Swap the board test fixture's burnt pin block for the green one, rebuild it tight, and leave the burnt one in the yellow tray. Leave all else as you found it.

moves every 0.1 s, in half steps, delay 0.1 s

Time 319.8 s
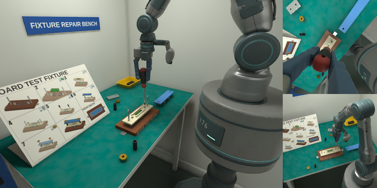C525 R506572437500600500600500493030e561434410

R502496500502434500500
R502496498500464500500
R502496499
hold
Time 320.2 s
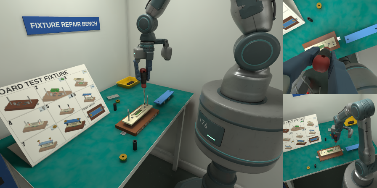C525 R506572437500600500594500534030e561435410

hold
R503504499
R501512498499498502500
R501516498
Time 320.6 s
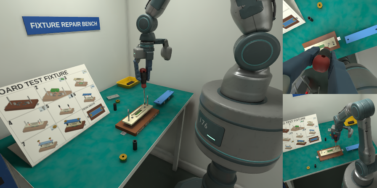C525 R506573437500600500594500533030e559435411

R503514499502504501500
R505506498502524501500
R504504495500546500500
R504502495500576500500
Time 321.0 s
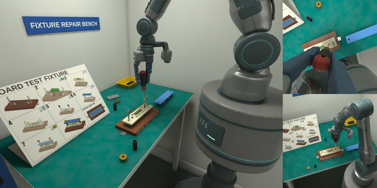C525 R506575437499600500597500523030e558436411

R503502494498598500500
R502502494498610500500
R501502496498614500500
R500502496500614500500
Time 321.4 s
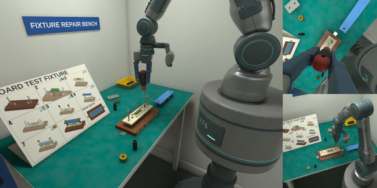C525 R506575436500600500589500455030e558436411

R500502496500614500500
R500502497500612500500
R499502497500612500500
R499502497500614500500
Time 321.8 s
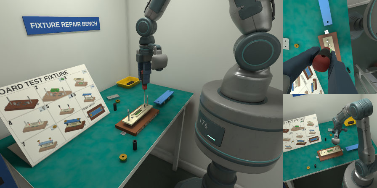C525 R505576436500600500529500404030e558436411

R500502498502614500500
R500502500502612500500
R500502502500612500500
R499502503500614500500
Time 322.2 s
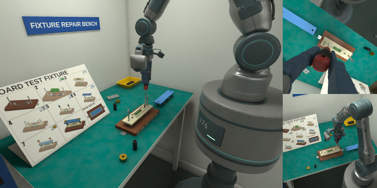C525 R504576435500600500450500413030e557436411

R501502502502614499500
R503502503501614499500
R504502505501612498500
R505502504501612498500
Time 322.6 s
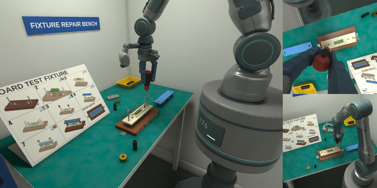C525 R503576436500600499403499477030e557436412

R506502503500614498500
R506502502500614498500
R507502502499614498500
R507502501498614496500
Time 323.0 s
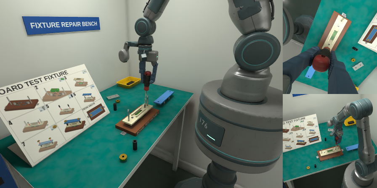C525 R503576437499600499416500555030e557436412

R508502501500610497500
R508502499500590497500
R507502499499566497500
R505502498499536497500
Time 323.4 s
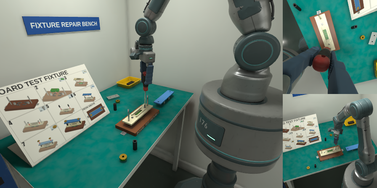C525 R504576438499600500472500596030e557436412

hold
R505502497
hold
R504502499498502500500
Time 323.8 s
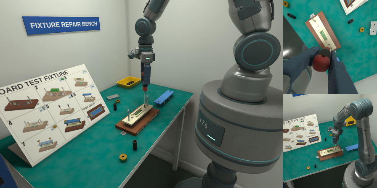C525 R504576438500600500482500598030e557436412

R505494497
R505486497500496500500
R505486497500476500500
R503492496500454500500
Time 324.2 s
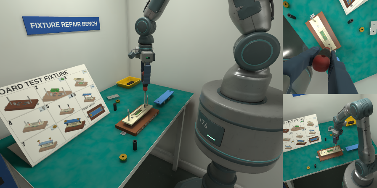C525 R504574438500600500480500598030e558436411

R499496496500424500500
R499496496500402500500
R500496496500390500500
R502496494500388500500
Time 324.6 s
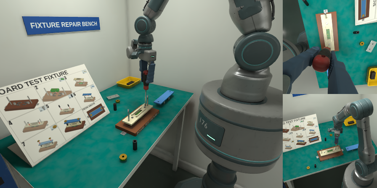C525 R504574437501600500429501570030e558436411

R503496495501388502500
R503496494501390502500
R505494495500390500500
R504494496500388500500
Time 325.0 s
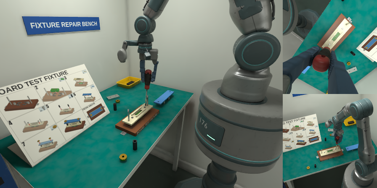C525 R504574436500600500400500497030e558435410

R504496497500388500500
R508496496500388500500
R508496498500388500500
R507496498500388500500
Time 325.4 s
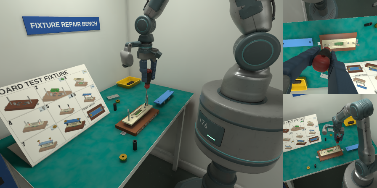C525 R505573435501600500434501425030e559435410

R506496501500388500500
R504496500500388500500
R506496501502388500500
R506496502502388500500
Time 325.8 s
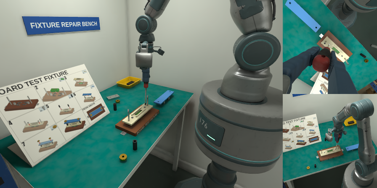C525 R505573436500600500509500400030e560435410

R506496503502388500500
R506496502500388500500
R503496502500388500500
R503496503501388501500
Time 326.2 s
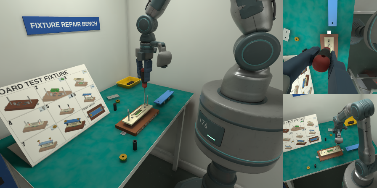C525 R506573436500600500579500438030e560435410

R502496503503388501500
R503496503503392501500
R502496502502412500500
R502496500500436500500
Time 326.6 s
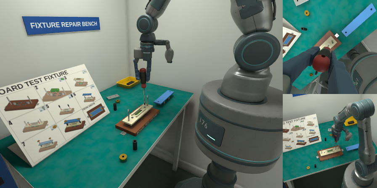C525 R506573437500600500599500512030e560435410

R500496498500464500500
hold
hold
hold
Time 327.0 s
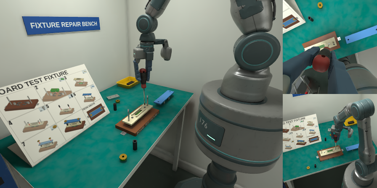C525 R506573437500600500594500534030e560435410

R504504501
R504510501
R504514501500498500500
R503512499500502500500
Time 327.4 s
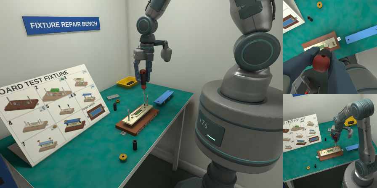C525 R506575438500600500594500534030e559436411

R504508495500522500500
R506502496502548501500
R506502493500576500500
R505502495498600500500
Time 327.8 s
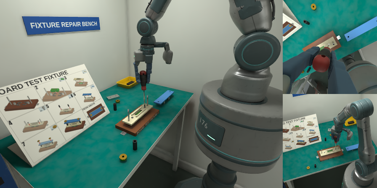C525 R506576437499600500600501503030e558436411

R504502494498610500500
R503502493500612500500
R502502493500614500500
R500502496500614500500
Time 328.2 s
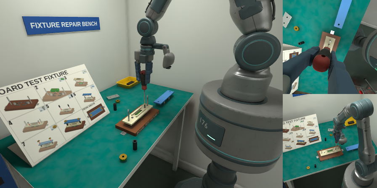C525 R506576436500600501571501430030e558436411

R499502496499614499500
R499502497500612500500
R499502497500612500500
R498502498500614500500
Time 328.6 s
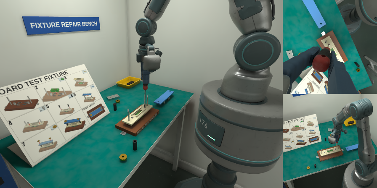C525 R505576435500600500499500400030e558436411

R498502500500614500500
R500502500502612500500
R501502502502612499500
R501502502502614499500
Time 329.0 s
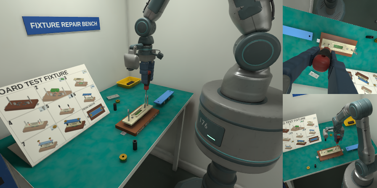C525 R504576435500600499426500432030e557436411

R502502504501614499500
R502502504501614498500
R503502503501614498500
R505502505502612498500
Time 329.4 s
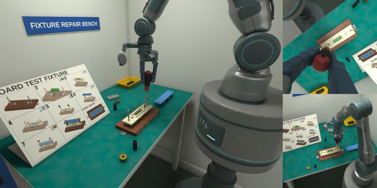C525 R503576436500600499400500508030e557437412

R506502503502612498500
R507502504501614498500
R508502503501614497500
R508502501500610497500
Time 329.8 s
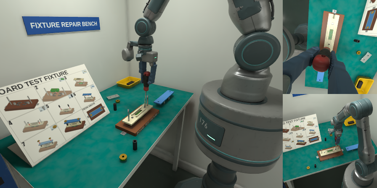C525 R503576437499600499437500578030e557436412

R507502501500590497500
R507502499499566497500
R505502498499536497500
R505502497
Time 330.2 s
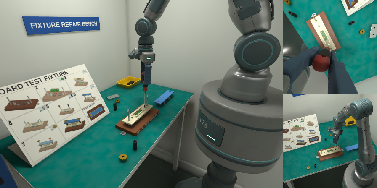C525 R504576438499600500482500598030e557436412

hold
hold
R505492497
R505486497500498500500
R503486496500478500500
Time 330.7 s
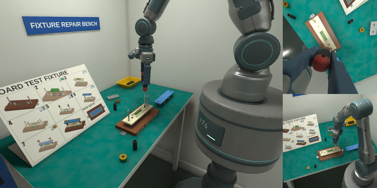C525 R504575438499600500482500598030e558436411

R503492496500454500500
R501496496500424500500
R500496494500402500500
R501496494500390500500
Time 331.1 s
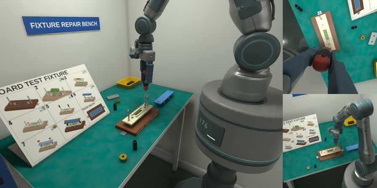C525 R504574437500600499445500583030e558436411

R503496493502388501500
R505496493501388502500
R504494495501388502500
R505494496500390500500
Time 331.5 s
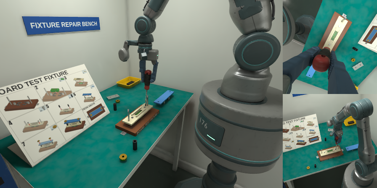C525 R504574436500600500401500517030e559435410

R506496496500390500500
R507496495500388500500
R507496498500388500500
R507496500500388500500
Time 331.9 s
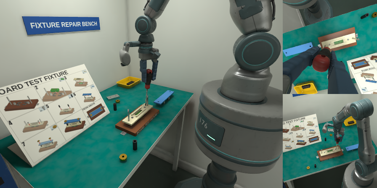C525 R505574435500600500420500440030e559435410

R506496500500388500500
R507496500501388502500
R507496501503388501500
R507496503502388500500
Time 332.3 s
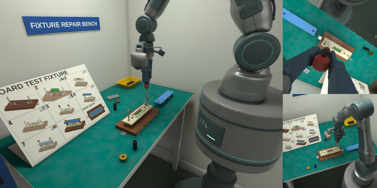C525 R506573436500600500488500401030e560435410

R506496502502388498500
R504496503500388500500
R503496503500388500500
R502496504502388501500
